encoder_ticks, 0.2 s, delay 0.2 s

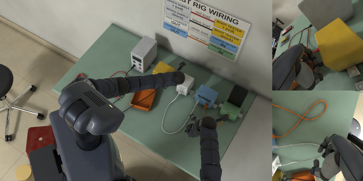R joints 65 9 -90 69 -96 61 -32, 526 116 149, -3 86 -51, -7 -51 -86, 11, tips 18 29 106, 17 66 107, 6 43 74, -10 41 66, -21 39 60. L joints 33 23 -28 54 6 -104 136, 504 421 31, 4 3 -100, 63 -78 0, 0, tips 17 -36 106, 19 -55 108, 6 -45 63, -10 -43 56, -22 -42 51. Torso joints 869. Base. Camera 72 -418 1569, 17 48 -86, 93 -38 -3
2791,2150,1022,2835,953,2736,1687,11,18,29,106,17,66,107,6,43,74,-10,41,66,-21,39,60,2423,2313,1731,2658,2121,866,3593,0,17,-36,106,19,-55,108,6,-45,63,-10,-43,56,-22,-42,51,869,0,0,2048

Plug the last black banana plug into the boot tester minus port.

2791,2149,1022,2832,953,2737,1686,11,18,28,107,17,66,107,6,43,74,-10,41,65,-21,39,59,2431,2311,1730,2640,2119,874,3589,0,21,-55,95,24,-35,92,6,-45,63,-11,-42,56,-21,-41,51,869,0,0,2048
